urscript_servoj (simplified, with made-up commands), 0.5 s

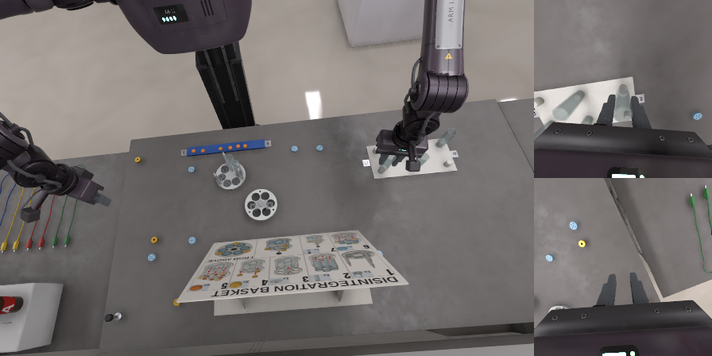R joints 109 68 -124 110 -72 1 -23, 421 -338 157, 0 0 -100, -44 -90 0, 23. L joints 94 76 -120 93 -63 0 -92, 414 459 78, 0 0 -100, -31 -95 0, 25. Torso joints 816. Base. Camera 716 123 790, -40 -2 -92, 14 99 -9
right: servoj([1.9011, 1.1865, -2.1605, 1.9238, -1.2619, 0.0181, -0.4097])
right: rq_move(203)
left: servoj([1.6354, 1.3285, -2.1015, 1.6189, -1.0945, -0.0084, -1.6022])
left: rq_move(197)
set_torso([0.816])
set_base([0.000, 0.000, 0.0000])

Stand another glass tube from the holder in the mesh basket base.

right: servoj([1.9000, 1.1841, -2.1606, 1.9203, -1.2610, 0.0195, -0.4108])
left: servoj([1.7703, 1.3576, -1.9550, 1.8710, -1.3770, -0.0161, -1.4455])
left: rq_move(209)
set_base([0.000, 0.000, -0.0001])
